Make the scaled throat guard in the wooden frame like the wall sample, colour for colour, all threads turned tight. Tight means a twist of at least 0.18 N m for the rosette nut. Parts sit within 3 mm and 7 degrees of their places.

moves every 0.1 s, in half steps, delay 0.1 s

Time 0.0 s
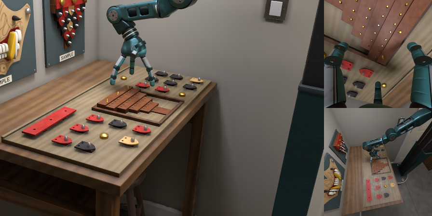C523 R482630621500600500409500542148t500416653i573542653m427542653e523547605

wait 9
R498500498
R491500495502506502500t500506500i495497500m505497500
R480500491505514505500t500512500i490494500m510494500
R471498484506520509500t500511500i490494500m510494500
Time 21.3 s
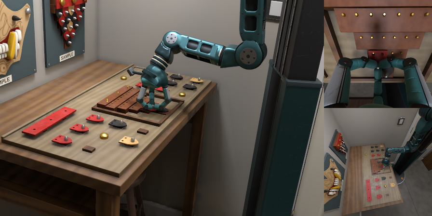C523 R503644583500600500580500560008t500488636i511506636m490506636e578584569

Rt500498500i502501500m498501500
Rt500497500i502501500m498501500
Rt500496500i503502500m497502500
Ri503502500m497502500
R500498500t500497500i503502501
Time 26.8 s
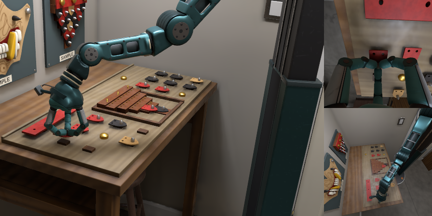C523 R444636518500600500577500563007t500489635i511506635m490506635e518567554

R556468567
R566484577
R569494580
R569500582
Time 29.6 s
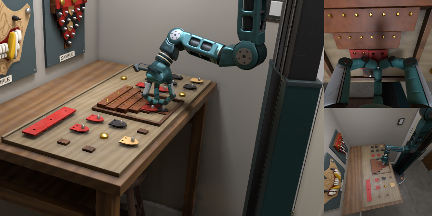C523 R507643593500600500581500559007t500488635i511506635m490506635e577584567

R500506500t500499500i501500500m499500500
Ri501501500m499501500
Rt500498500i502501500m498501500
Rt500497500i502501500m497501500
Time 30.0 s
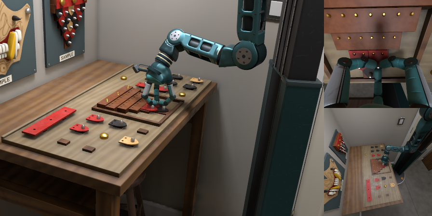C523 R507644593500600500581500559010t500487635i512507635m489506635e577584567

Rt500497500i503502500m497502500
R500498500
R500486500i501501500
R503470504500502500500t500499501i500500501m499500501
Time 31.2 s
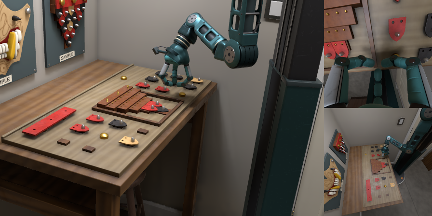C523 R526633621499600499587501549018t500482636i515509636m485509636e568584570

R563502592502510498500
R560504590502510498500
R553508581502510498500
R544514567500508498500
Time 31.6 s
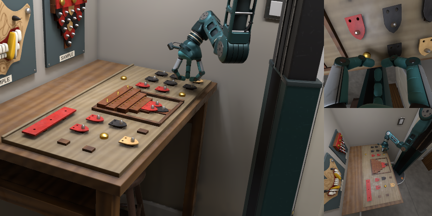C523 R539634640500600500591501542018t500482636i515509636m485509636e565584583

R529518545500506498500
R517518525
R506512511
hold
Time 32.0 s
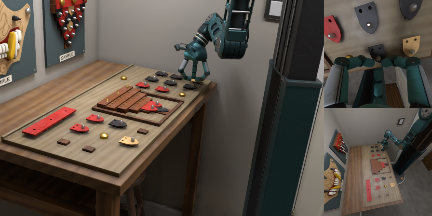C523 R543637646500600499592500540018t500482636i515509636m485509636e565583588

R500500500
hold
R500502500
R498512500
R498522500
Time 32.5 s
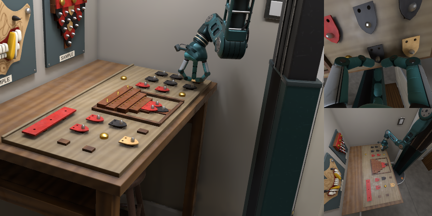C523 R543637647500600499592500540018t500482636i515509636m485509636e565583588

R498526500
R500526500
R500520500
R500512500
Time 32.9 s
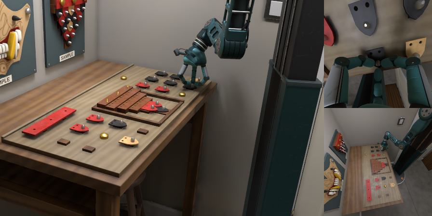C523 R543643647501600499592500540018t500482636i515509636m485509636e565583588

hold
R500502500
Rt500503500i498499500m502499500
Rt500505501i496498501m504498501
hold
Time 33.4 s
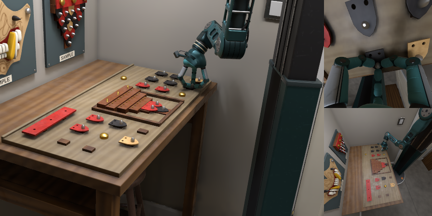C523 R543644647500600500592500540016t500484636i514508636m486508636e565583588

Rt500504500i496498500m504498500
Rt500499500i496497500m504497500
Rt500501499i498499499m502499499
Rt500504497i495497496m505497496
Rt500508495i492495493m508495493
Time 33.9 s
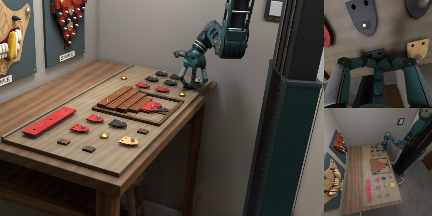C523 R543644647500600500592500540009t500487636i511506637m489506637e565583588

R500500500i491494492m509494492
R500488500i491495493m509495493
R497474496
R489460484
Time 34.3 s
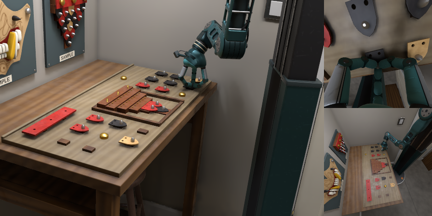C523 R543642647500600499592500540007t500488635i510506636m490506636e565583588

R478452470
R459456447
R445468429
R437484417
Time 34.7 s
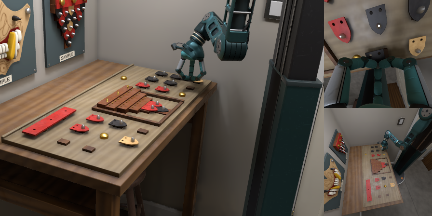C523 R536633638501600500592500540007t500488635i510506636m490506636e565584579

R434496413
R434500413
R434502415500502502500
R434502415
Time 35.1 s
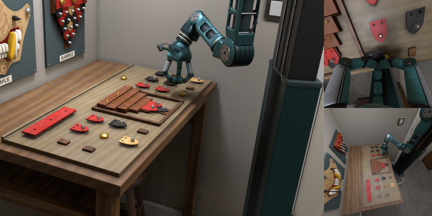C523 R522632619501600500592499540007t500488635i510506636m490506636e570584568

R434500415
R434500415
R434502415
R434504415
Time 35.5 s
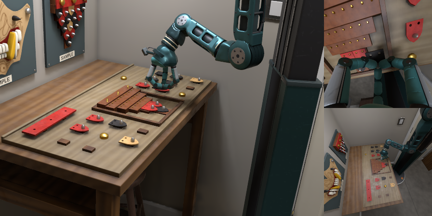C523 R508632601501600500592499539007t500488635i510506636m490506636e575584567

R435508417
R443520430
R457530445
R474534470
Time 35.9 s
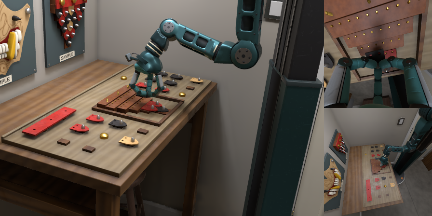C523 R496635584501600500592499539007t500488635i510506636m490506636e574584571

R490532490
R498520498
hold
hold
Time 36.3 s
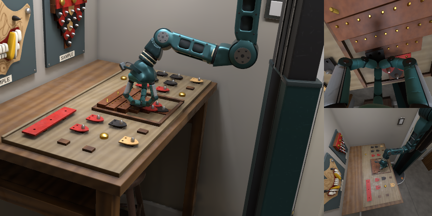C523 R493640581500600500592500539007t500488635i510506636m490506636e573584572

hold
R500504502
R500510502
R500512500
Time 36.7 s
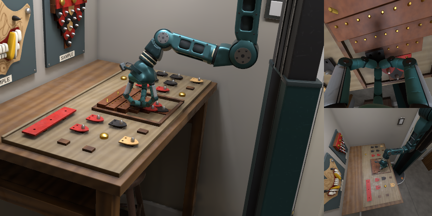C523 R493641582500600500592500539007t500488635i510506636m490506636e573584572

R500510500t500505497i493495495m506496495
R500506500t500502499i498498498m502498498
R500504500t500499500i501500500m499500500
Rt500498500i501501500m499501500
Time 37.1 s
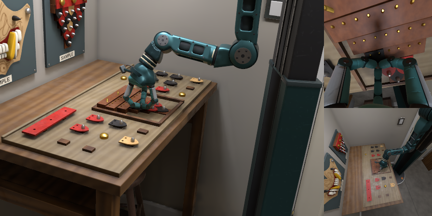C523 R493643582500600500592500539008t500487636i511506636m489506636e573584572

R500502500t500498500i502501500m498501500
Rt500498500i502501500m498501500
Rt500497500i503502500m497502500
R500498500t500497500
R500486500t500497500
R499472496t500499500
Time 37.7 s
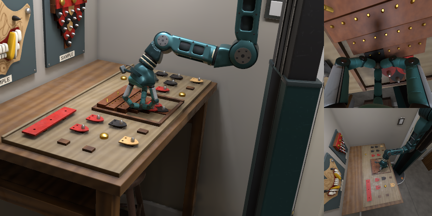C523 R493642582500600500592500539016t500483635i514508636m486508636e573584572

R498462478500496500500t500500501
R497458454500492500500t500500501i501500501
R496468425500488500500m499500501
R496482405498484500500
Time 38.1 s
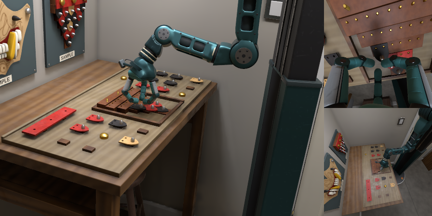C523 R493634575500600500590500543018t500483636i515508636m485508636e574584573

R494492395498482500500
R491496394500482500500
R491500394500480500500
R493500393498480500500
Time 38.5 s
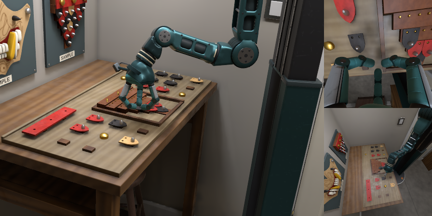C523 R491633552500600501584499554018t500483636i515509636m485509637e569584574

R493500393498482500500
R494502397498482498500
R495508409498484498500
R496514425498488500500
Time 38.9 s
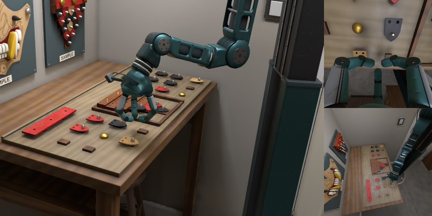C523 R490633529500600501575499566018t500483636i515509636m485509637e560584570

R496518450498492500500
R499518472498496500500
R500510490498498500500
R500504498
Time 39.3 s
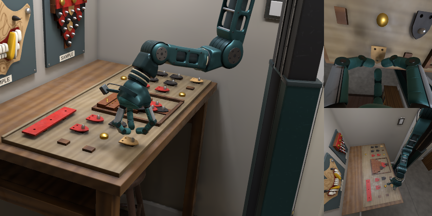C523 R489637520500600500572500570018t500483636i515509636m485509637e557584567

hold
hold
R500512502
R503524504
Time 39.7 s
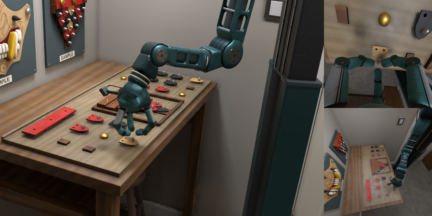C523 R489637519500600500572500570018t500483636i515509636m485509637e558584567

R503526504
R502524502
R500518500
R500514498
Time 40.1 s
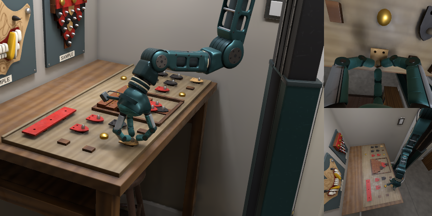C523 R490643520500600500572500570018t500483636i515509636m485509637e558584568

hold
R500502500
Rt500503500i498499500m502499500
Rt500505500i496498500m504498500
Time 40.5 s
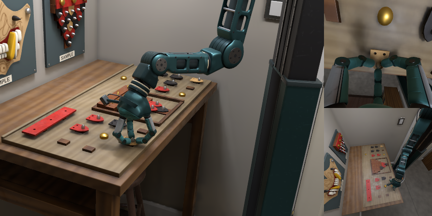C523 R490644520500600500572500570017t500483636i515508636m485509636e558584568

hold
Rt500504500i496498500m504498500
Rt500499500i498499500m504498500
Rt500499500i499500500m501500500
Rt500503498i496498497m504498497
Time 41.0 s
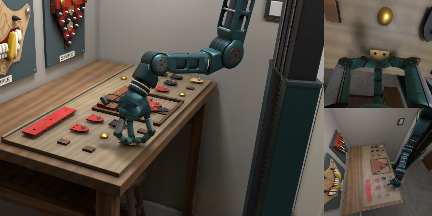C523 R490644520500600500572500570010t500486636i511507637m489506637e558584568

Rt500507496i492496494m507496494
R500500500t500508495i490494492m510494492
R500488500i491495493m509495493
R499472504t500506496
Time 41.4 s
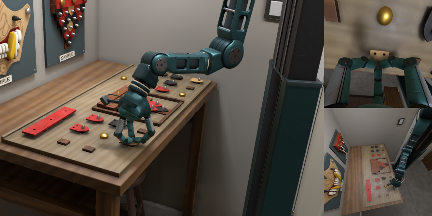C523 R490643520500600500572500570007t500488635i510506635m490506635e558584568

R502458520
R504450540
R507458568
R510472592
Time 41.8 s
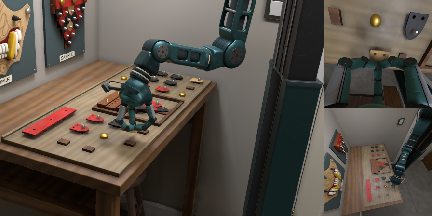C523 R490634529500600499572501570007t500488635i510506635m490506635e562584571

R512486606
R513494608
R511500610
R511502610
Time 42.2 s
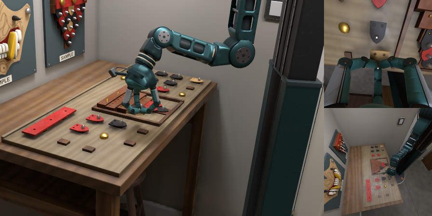C523 R493632552500600499572501570007t500488635i510506635m490506635e570584574

R511502608
R511502610
R511502610
R510508606
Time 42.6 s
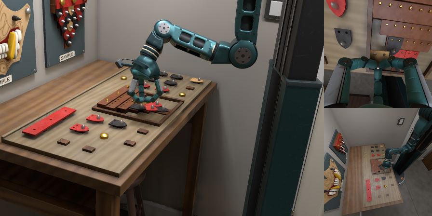C523 R496632576500600499572501570007t500488635i510506635m490506635e572584572

R507520590
R508530570
R504532540
R501530514502498500500
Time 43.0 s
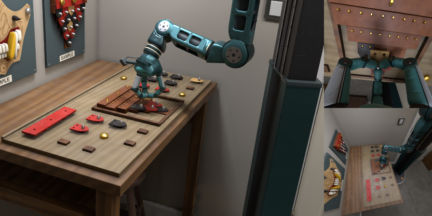C523 R497638591500600499572501570007t500488635i510506635m490506635e568584573

R500520502
R500508500502500500500i490496493m509496493
R500500500i490496493m509496493
Ri490496493m509496493
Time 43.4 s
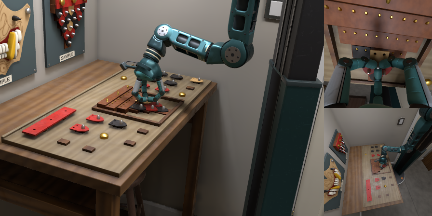C523 R497640591500600500571500570007t500488635i510506635m490506635e568584573

R500500500i490496493m509496493
R500504500500504500500i490496493m509496493
R498508498500506500500i490496493m509496493
R500510498i490496493m509496493
